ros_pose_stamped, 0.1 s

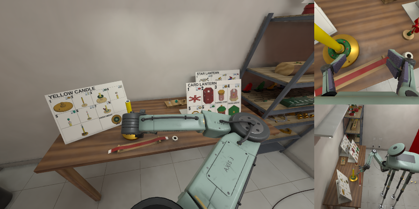R 647 63 872, 59 -11 -80, -16 -99 2, 104. Base. Camera 243 0 1343, 81 0 -59, 0 -100 0
pose: {position: {x: 0.6474, y: 0.0632, z: 0.8724}, orientation: {x: 0.945, y: -0.073, z: 0.316, w: 0.033}}
gripper: {position: 0.1044}
base: {forward: 0.0000, left: 0.0000, turn_left: 0.000}

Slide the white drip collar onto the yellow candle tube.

pose: {position: {x: 0.6453, y: 0.0203, z: 0.8713}, orientation: {x: 0.952, y: -0.091, z: 0.290, w: 0.032}}
